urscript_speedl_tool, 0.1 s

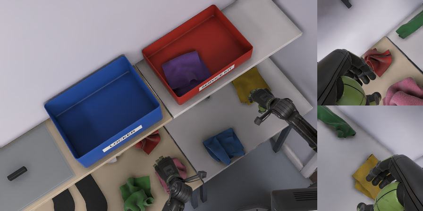R 247 1825 713, -4 100 6, -53 -7 84, 42, tips 15 18 125, 21 76 125, 4 75 125, -12 76 122, -28 77 109. L -128 1770 435, -10 98 17, 45 20 -87, 23, tips 15 -28 124, 21 -66 125, 4 -66 125, -12 -66 122, -28 -68 109. Base. Camera 1932, -9 92 37, 100 10 0

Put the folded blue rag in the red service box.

speedl(in_tool([0.000, 0.000, 0.000, 0.00, 0.00, 0.00]), a=5) # right
rq_move(144) # right
set_thumb([0.000, 0.000, 0.000]) # right
set_index([0.000, 0.000, 0.000]) # right
set_middle([0.000, 0.000, 0.000]) # right
set_ring([0.000, 0.000, 0.000]) # right
set_little([0.000, 0.000, 0.000]) # right
speedl(in_tool([0.000, 0.000, 0.000, 0.00, 0.00, 0.00]), a=5) # left
rq_move(193) # left
set_thumb([0.000, 0.000, 0.000]) # left
set_index([0.000, 0.000, 0.000]) # left
set_middle([0.000, 0.000, 0.000]) # left
set_ring([0.000, 0.000, 0.000]) # left
set_little([0.000, 0.000, 0.000]) # left
set_base([0.000, 0.000, 0.00])
